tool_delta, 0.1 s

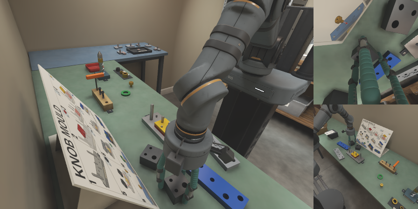R 86 427 250, 0 100 0, -48 0 88, 68. Base. Camera 1266, 4 55 83, 100 -7 0

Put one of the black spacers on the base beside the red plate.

R500500494500500500489 B500500500
